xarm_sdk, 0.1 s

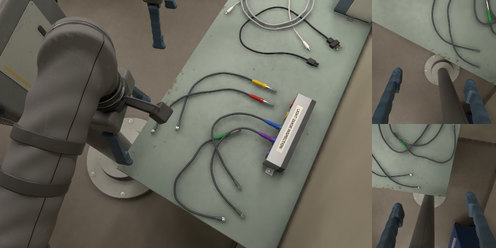R 392 -139 327, 0 0 -100, 0 -100 0, 124. L 371 187 267, 0 0 -100, 0 -100 0, 124. Camera 570 -287 829, -13 33 -93, 98 21 -7
right.set_servo_cartesian([391.7, -139.3, 327.3, -179.9, 0.0, -0.1])
right.set_gripper_position(850)
left.set_servo_cartesian([371.3, 186.9, 266.5, -180.0, 0.0, 0.0])
left.set_gripper_position(850)

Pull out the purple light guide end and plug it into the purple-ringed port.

left.set_gripper_position(829)
